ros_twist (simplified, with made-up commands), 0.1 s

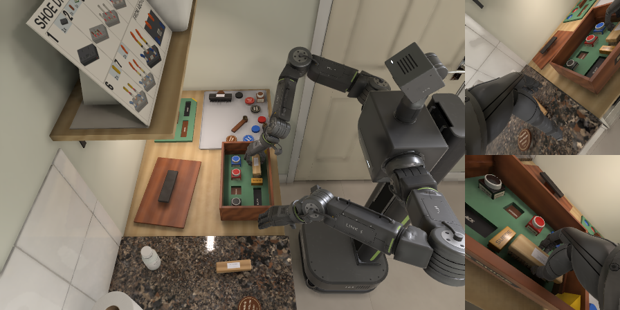R 520 -57 59, -11 2 -99, 99 0 -11, 29, tips 13 19 104, 20 60 105, 5 61 105, -9 36 47, -19 35 43. L 468 285 191, 0 0 -100, -97 25 0, 81, tips 13 10 103, 18 -89 104, 3 -90 105, -11 -90 102, -24 -88 86. Base. Camera 576 732 1088, 3 -63 -78, -100 -1 -3

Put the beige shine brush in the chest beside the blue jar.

right_twist: {linear: {x: -0.002, y: -0.008, z: -0.038}, angular: {x: 0.16, y: -0.03, z: 0.00}}
right_gripper: {position: 0.014}
right_thumb: {thumb_x: 0.000, thumb_y: 0.000, thumb_z: 0.000}
right_index: {index_x: 0.000, index_y: 0.000, index_z: 0.000}
right_middle: {middle_x: 0.000, middle_y: 0.000, middle_z: 0.000}
right_ring: {ring_x: 0.000, ring_y: 0.000, ring_z: 0.000}
right_little: {little_x: 0.000, little_y: 0.000, little_z: 0.000}
left_twist: {linear: {x: 0.000, y: 0.000, z: 0.000}, angular: {x: 0.00, y: 0.00, z: 0.00}}
left_gripper: {position: 0.081}
left_thumb: {thumb_x: 0.000, thumb_y: 0.000, thumb_z: 0.000}
left_index: {index_x: 0.000, index_y: 0.000, index_z: 0.000}
left_middle: {middle_x: 0.000, middle_y: 0.000, middle_z: 0.000}
left_ring: {ring_x: 0.000, ring_y: 0.000, ring_z: 0.000}
left_little: {little_x: 0.000, little_y: 0.000, little_z: 0.000}
cmd_vel: {linear: {x: 0.000, y: 0.000}, angular: {z: 0.00}}
